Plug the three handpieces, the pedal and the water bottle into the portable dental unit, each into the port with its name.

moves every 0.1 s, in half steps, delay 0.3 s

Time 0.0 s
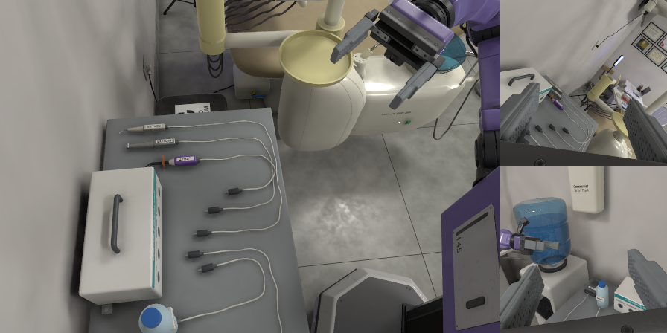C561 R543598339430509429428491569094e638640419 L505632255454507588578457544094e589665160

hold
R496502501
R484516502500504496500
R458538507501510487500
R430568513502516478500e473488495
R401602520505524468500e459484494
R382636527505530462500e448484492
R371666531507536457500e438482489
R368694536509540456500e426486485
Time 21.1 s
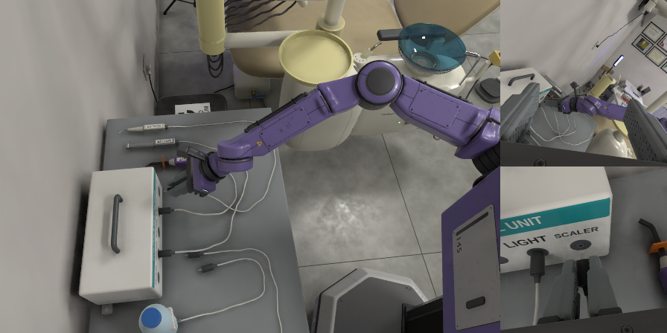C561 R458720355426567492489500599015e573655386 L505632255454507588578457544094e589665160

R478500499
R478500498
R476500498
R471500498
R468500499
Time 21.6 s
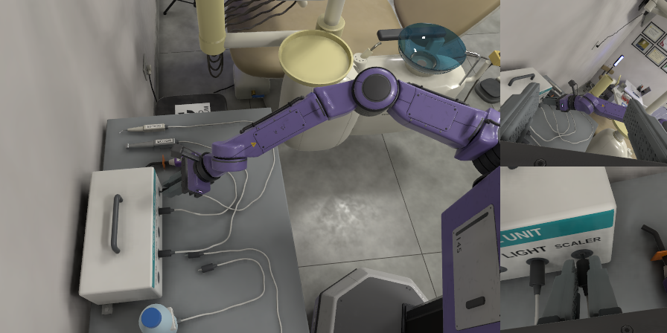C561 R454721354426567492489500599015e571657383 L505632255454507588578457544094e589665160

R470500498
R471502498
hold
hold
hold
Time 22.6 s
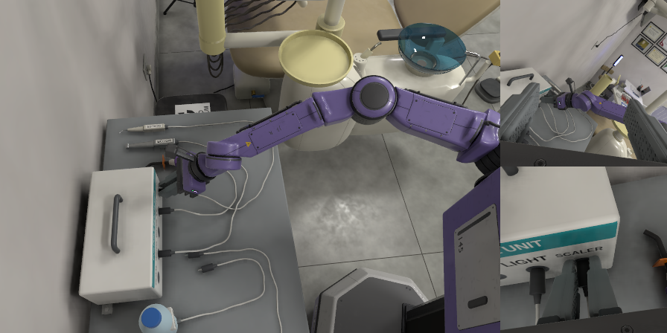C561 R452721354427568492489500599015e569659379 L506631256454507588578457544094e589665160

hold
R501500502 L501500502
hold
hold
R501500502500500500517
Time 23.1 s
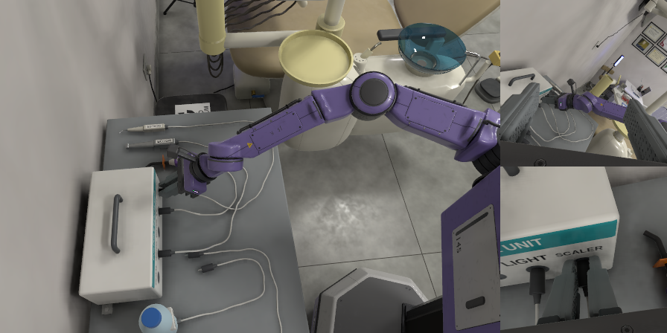C561 R452721354426566492489500599015e570658381 L505632255454507588578457545094e589665160

hold
R502500499 L500500500
hold
R503498497
R518488491
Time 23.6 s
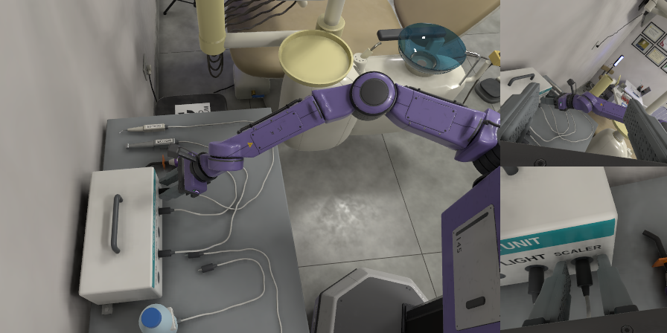C561 R453721355426566492489500599032e570658381 L505632256454507588578457544094e589665160

R538480482e517456522
R561478458e522440524
R576482434
R582494410 L502498499
R581502397
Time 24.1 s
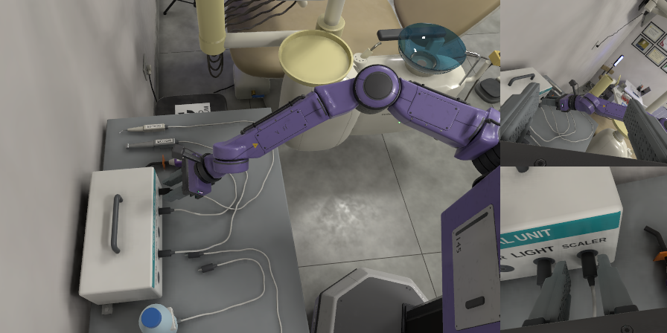C561 R456719352426566492489500599032e571655383 L505632256454507588578456544094e589665160

R577510392
R569512393500498500500 L500500500
R559514406
R547514421
R536510442
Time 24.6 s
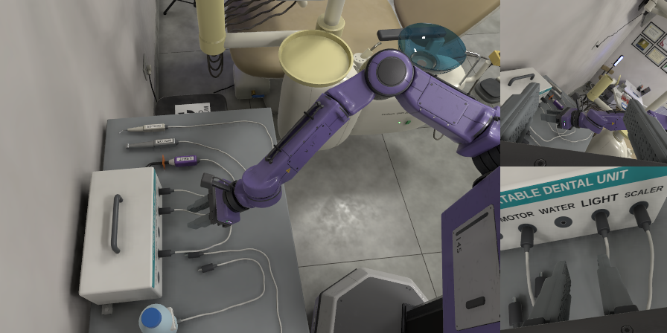C561 R474718333426566492489500599032e574645385 L505632256454507588578457544094e589665160

R525508459
R513504478
R507502489500498500500
hold
hold
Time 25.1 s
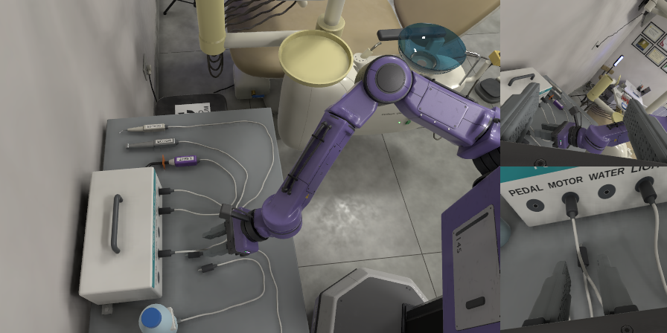C561 R483720318425566492489500599032e572645380 L505632255454507588578457544094e589665160

hold
R498506488500500500494
R497512474
R496516461
R494516460
R483524472
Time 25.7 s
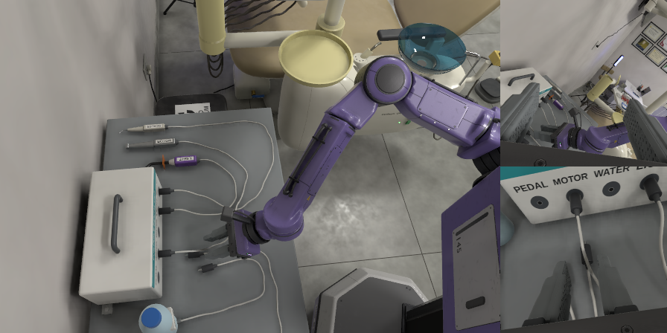C561 R483721317425566491488500599030e571645379 L505632256454507588578457544094e589665160

R472530487
R471524509
R480516527
R489506538
R490504542
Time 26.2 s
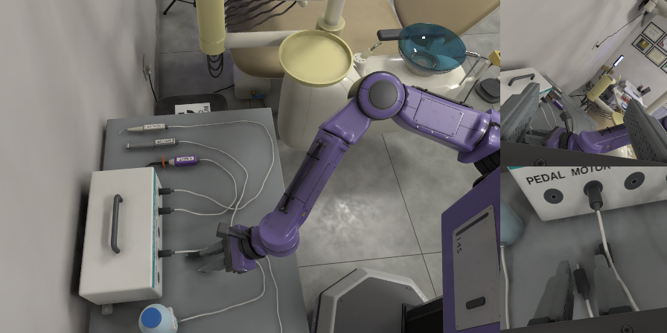C561 R480725310426566491488500599026e568649372 L505632255454507588578457544094e589665160

R485510529
R477518513
R477520500
R482516496
R490510497
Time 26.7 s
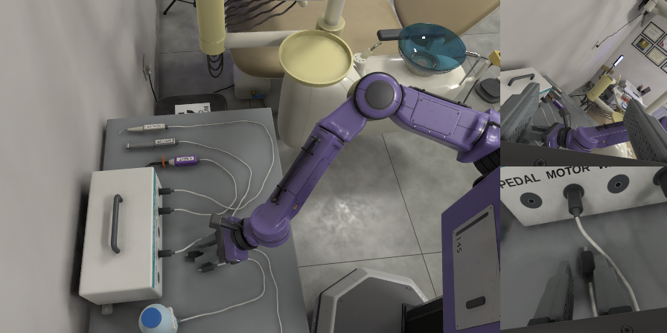C561 R476728317425566491488500599026e568651375 L505632256454507588578457544094e589665160

hold
hold
hold
hold
R500500500500500500474
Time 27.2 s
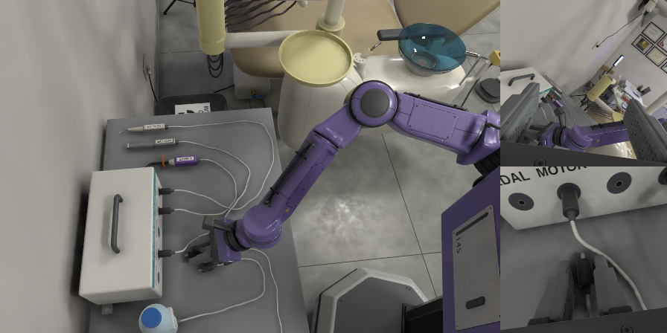C561 R473731316426566491488500599026e567655373 L505632255454507588578457544094e589665160

hold
hold
hold
R504492500
R516480498
R528460494
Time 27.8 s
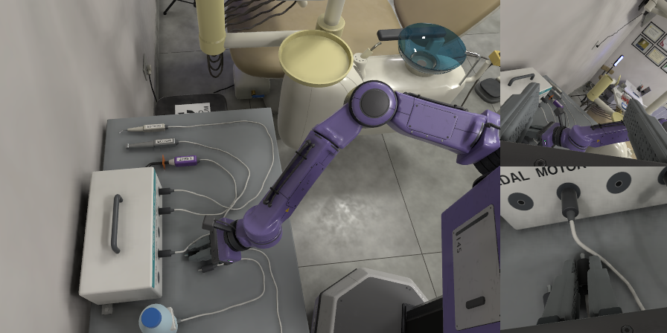C561 R473731317426566491488500599015e567655373 L505632255454507588578457544094e589665160

R538440486
R524434472
R491442452499502498500
R460462438
R442486434500502500500
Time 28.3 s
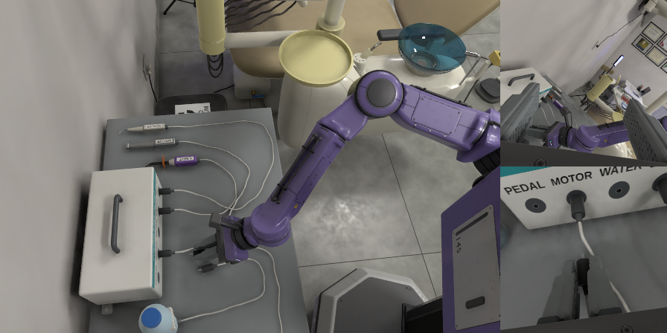C561 R478724315425566491488500599015e569650375 L505632256454507588578457544094e589665160

R441506445
R447516462
R459516481
R472512493
R482508498
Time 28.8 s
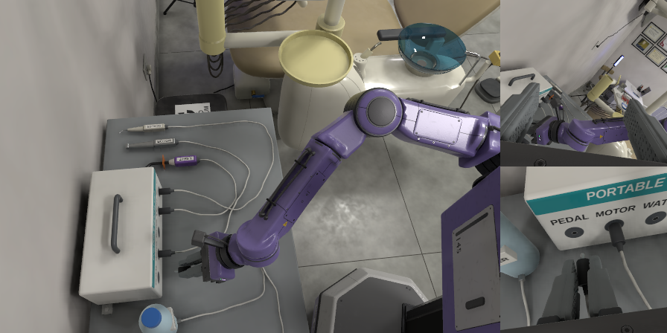C561 R469718303426567492489500599015e565649364 L505632255454507588578456544094e589665160

hold
hold
hold
hold
R492500501
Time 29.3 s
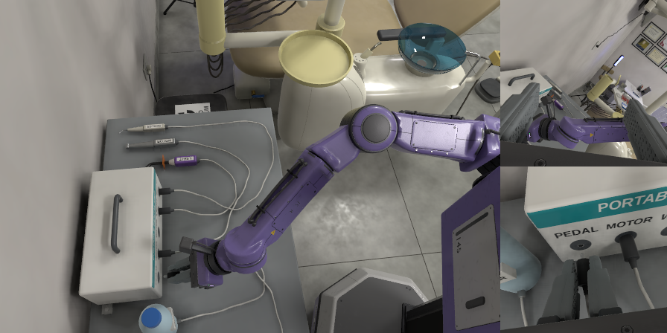C561 R464721301425566492489500599015e564655358 L505632255454507588578457544094e589665160

R485500499
R480500497
R480498497
R480498497
R478498498
R474500499
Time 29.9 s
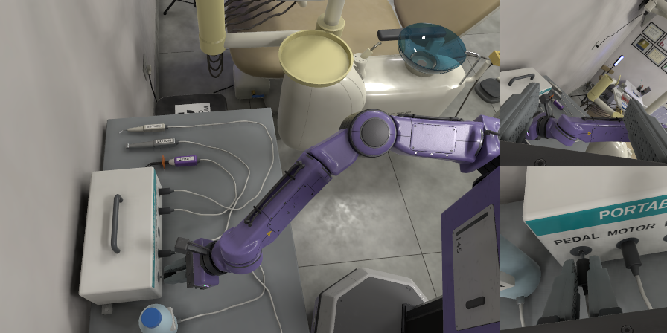C561 R461721301426566492489500599015e564656356 L505632255454507588578457544094e589665160

R470500498
hold
hold
hold
hold
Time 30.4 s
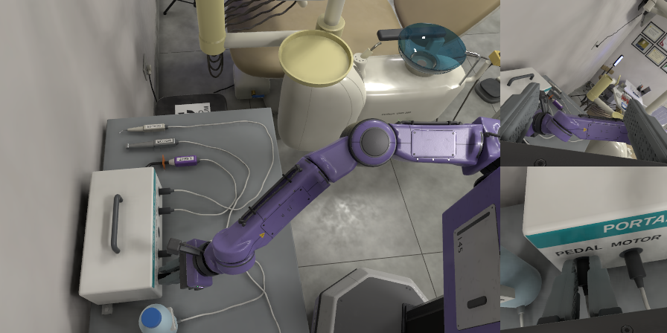C561 R458721301427568492489500599015e563659352 L506631256454507588579457544094e589665160

R490500502
R501500502
R503500501
hold
hold
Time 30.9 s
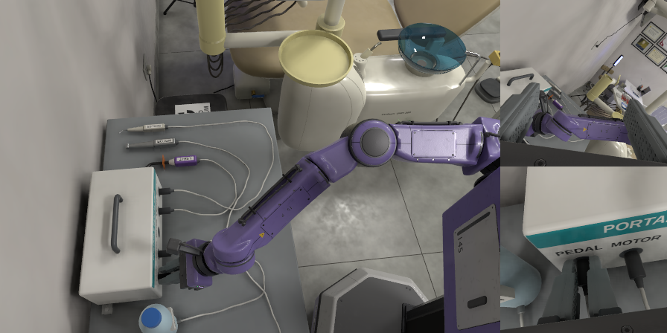C561 R458721301427567492489500599015e563659352 L506631256454507588578457544094e589665160

hold
hold
R503498501500500500517
hold
R501498502
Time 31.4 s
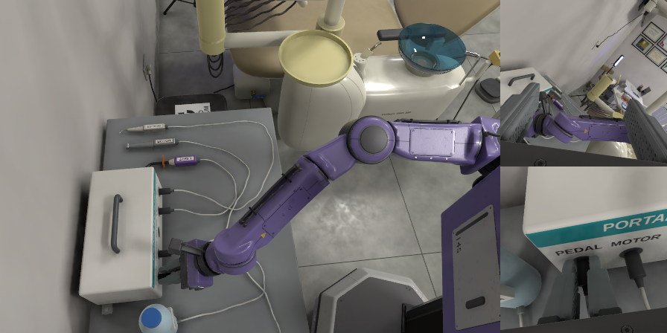C561 R458721301425566492489500599015e563658353 L505632255454507588578457544094e589665160

hold
R503498501
R518490504
R540480509
R569480519500496500500
R593486527500492500500
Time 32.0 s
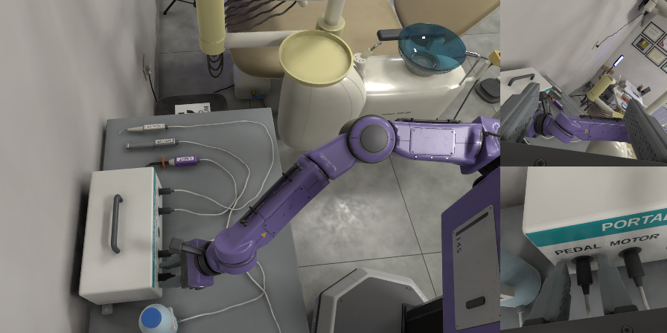C561 R459721301425566492489500599032e563658354 L505632255454507588578457544094e589665160

R609498534499488498500
R609510536499484498500
R598516534501484497500e533472577
R581518530501484497500e530480564
R560516523501484497500
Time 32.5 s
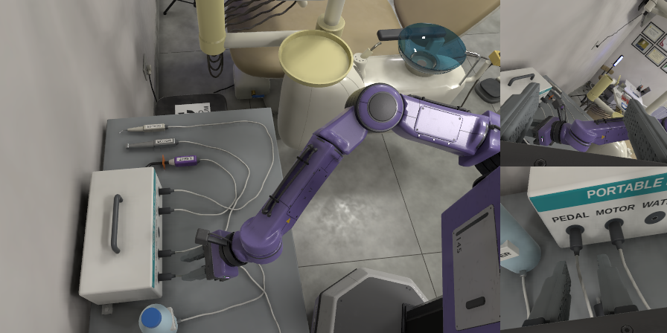C561 R474717305426566489485500599032e567648368 L505632255454507588578457544094e589665160

R542514514499486498500
R524510508499490498500
hold
hold
R500500500
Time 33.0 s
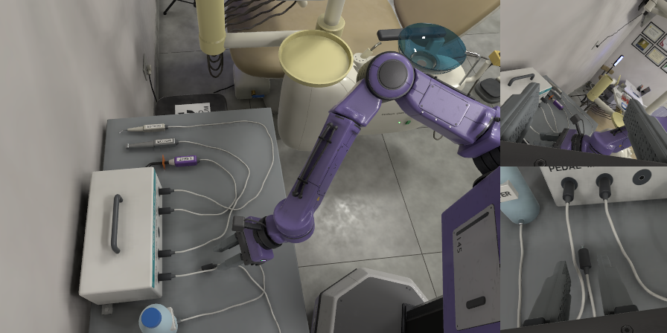C561 R490721311428567480473500596032e573644382 L505632255454507588578457544094e589665160

hold
R497500503500500500494
R487506518
R473516531
R460530523
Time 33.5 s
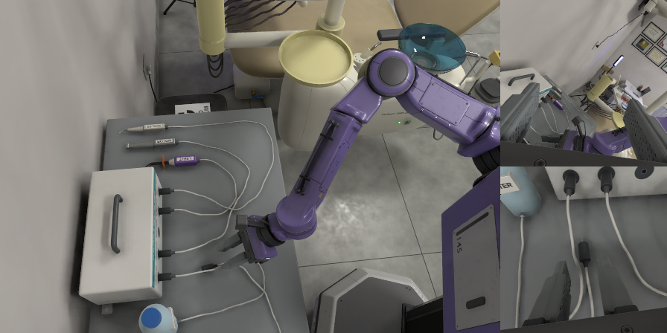C561 R492721311429567479471500596030e574644383 L505632255454507588578457544094e589665160

R455538506
R469530486
R488516474
R502506470
R506502470
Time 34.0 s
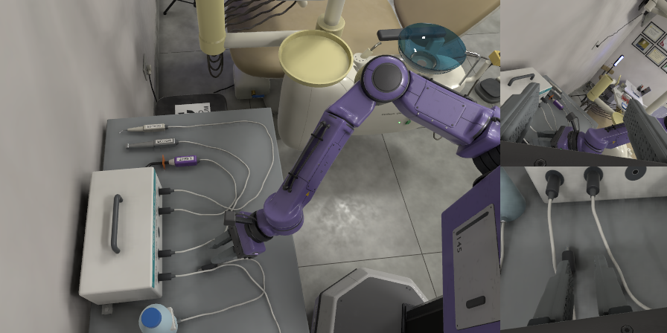C561 R485727315429567479471500596026e572647382 L505632256454507588578457544094e589665160

R498508477
R489514487
R483516494
R483514495
R489508498
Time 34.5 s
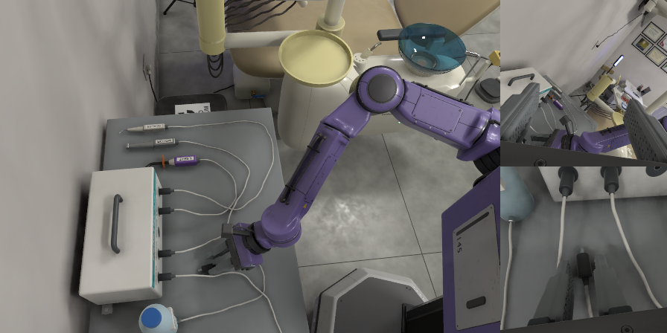C561 R484729309429567479471500596026e570650378 L505632255454507588578457544094e589665160

hold
hold
hold
R500500500500500500474
hold
hold
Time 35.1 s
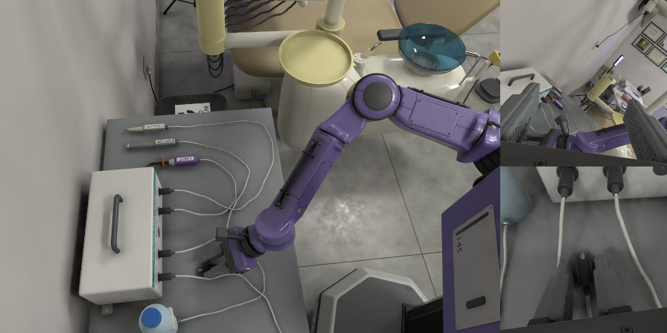C561 R482731308429567479471500596026e568653375 L505632255454507588578457544094e589665160

hold
R503498501
R508486510
R511468519500502500500
R502444533500506500500
R485430546500510500500
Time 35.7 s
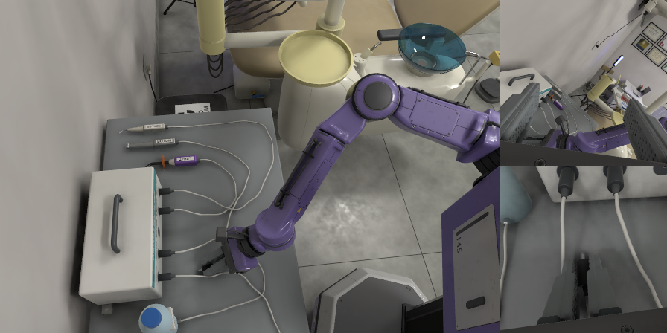C561 R482731308429567479471500596015e568653375 L505632255454507588578457544094e589665160

R458436558500512500500
R434454569500514500500
R421480570500514500500
R421498563500514500500
R431512545500514500500
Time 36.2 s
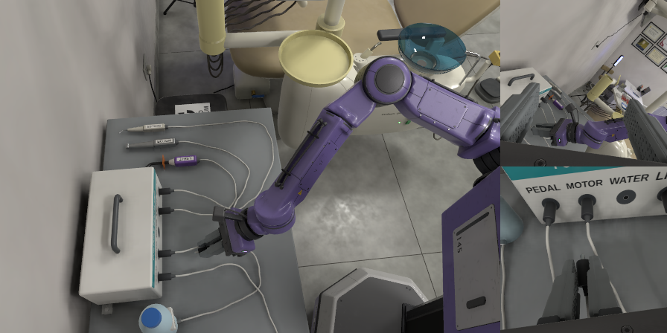C561 R478719317428567483477500597015e571645380 L505631255454507588578457544094e589665160

R444516527501514502500
R459514511501510502500
R474510503
hold
R496502500500502500500
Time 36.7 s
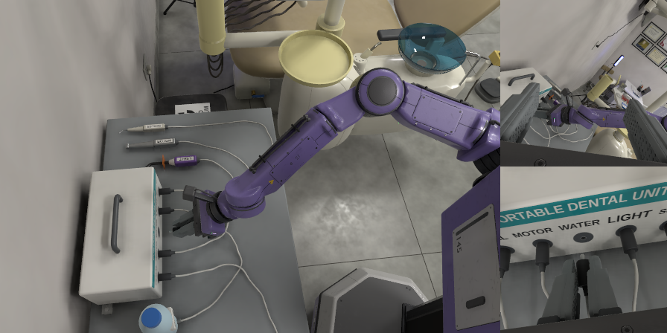C561 R463719328427567490487500599015e569649376 L505632256454507588578457544094e589665160

hold
hold
hold
R493500498
R484500497
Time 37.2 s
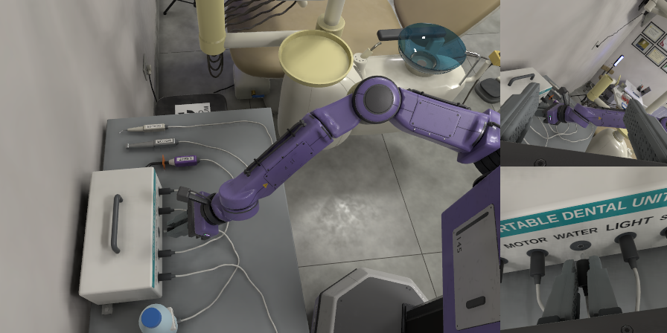C561 R461720328426567492489500599015e567651373 L505632255454507588578457544094e589665160

R480500497
R480500497
R480502497
R478500499
R474500499
R471500498
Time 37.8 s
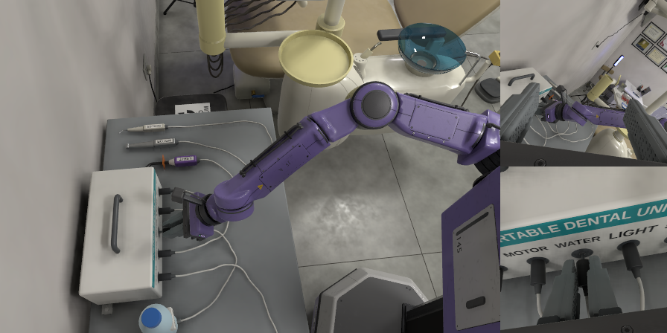C561 R458721328426567492489500599015e566653370 L505632255454507588578457544094e589665160

R472500500
hold
hold
hold
R492500501
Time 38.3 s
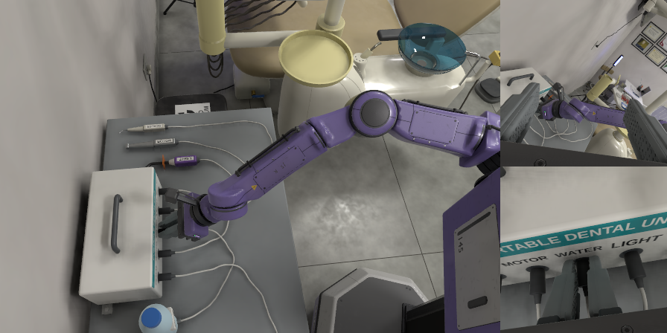C561 R455721327428568492489500599015e565656367 L506631256454507588579457544094e589665160

R501500502
R503500501
hold
hold
hold
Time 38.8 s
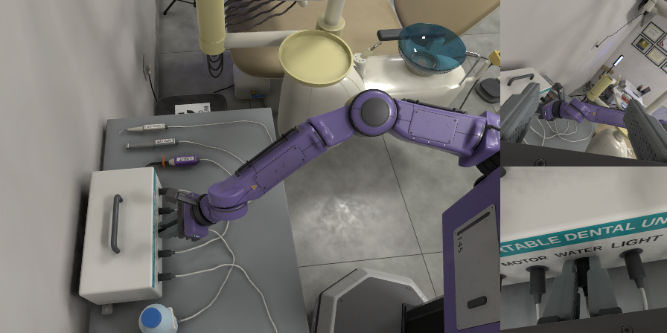C561 R455721327427568492489500599015e566655368 L505631255454507588578457544094e589665160

hold
hold
hold
R503498501
hold
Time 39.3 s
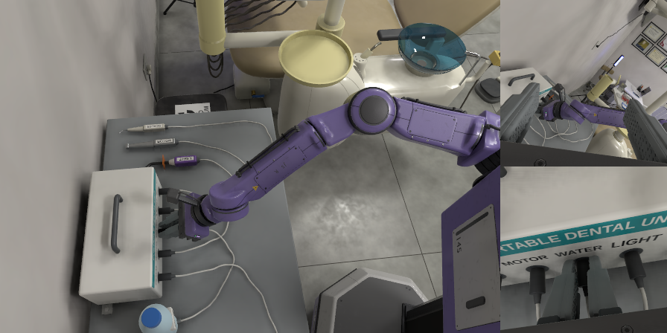C561 R455721327426567492489500599015e566655368 L505632255454507588578457544094e589665160

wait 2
R504498500500500500517
hold
R503498501
hold
R501498502500500500528
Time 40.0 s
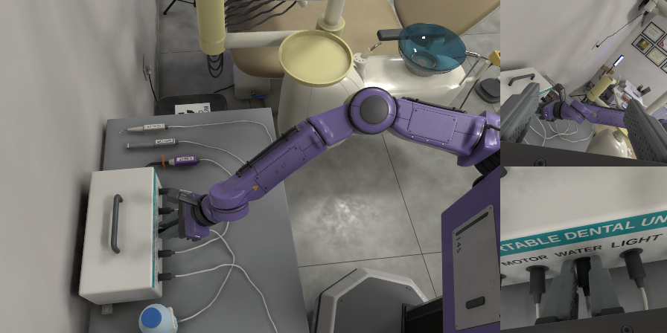C561 R456721327426567492489500599032e566654369 L505632255454507588578456544094e589665160

R515486501
R531470503
R553452506e525436540
R569438508
R580428509
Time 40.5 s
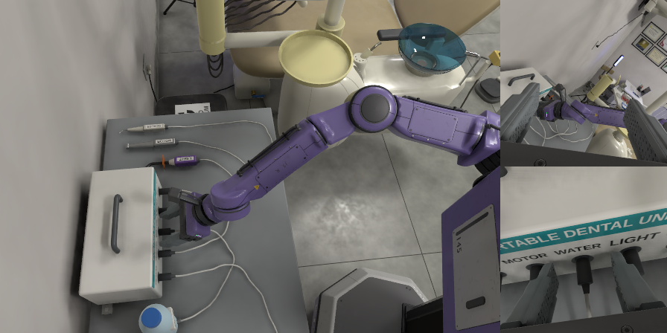C561 R456720328426567492489500599060e566653370 L505632255454507588578456544094e589665160

R584424509
R580428509
R574436509
R560448506
R546460504
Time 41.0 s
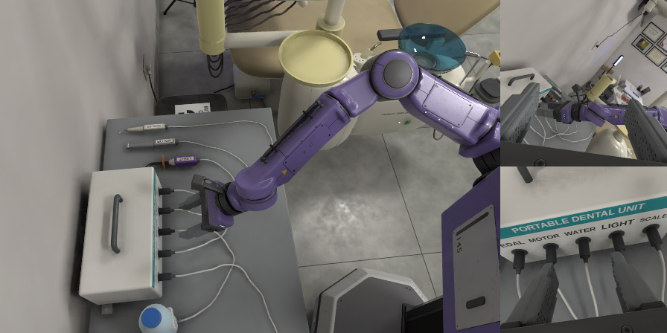C561 R471707329426567492489500599060e574638380 L505632255454507588578457544094e589665160

R527476503
hold
hold
hold
R500500500
